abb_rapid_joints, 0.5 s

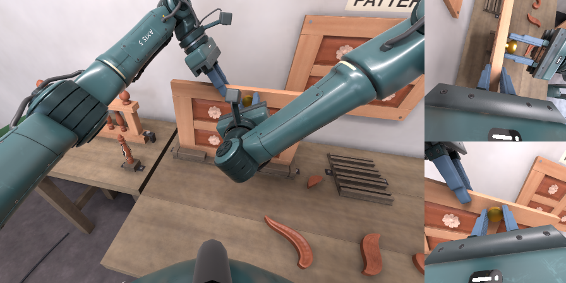R joints 116 9 -132 118 -157 104 105, 533 -93 261, 97 -24 0, -21 -84 50, 31. L joints 87 2 -50 44 -90 98 -60, 574 -34 274, -14 -56 -82, -97 23 0, 20. Torso joints 346. Base. Head 0 42. Camera 113 0 500, 74 0 -67, 0 -100 0
T_ROB_R: MoveAbsJ [115.9,9.1,-131.8,118.3,-156.9,104.3,105.0], vmax, fine, tool0;
T_ROB_R: g_MoveTo 31.4;
T_ROB_L: MoveAbsJ [86.5,1.7,-50.0,43.6,-90.2,98.5,-60.4], vmax, fine, tool0;
T_ROB_L: g_MoveTo 19.7;
Set_torso [345.5];
Set_base [0.0,0.0,0.0];
Set_head [0.0,42.0];

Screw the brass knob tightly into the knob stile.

T_ROB_R: MoveAbsJ [109.7,14.0,-125.5,118.3,-163.8,107.4,151.5], vmax, fine, tool0;
T_ROB_R: g_MoveTo 0.0;
T_ROB_L: MoveAbsJ [86.5,1.7,-50.0,43.4,-90.2,98.6,-60.6], vmax, fine, tool0;
T_ROB_L: g_MoveTo 0.0;
Set_base [-0.1,-0.2,0.0];
Set_head [0.0,41.9];
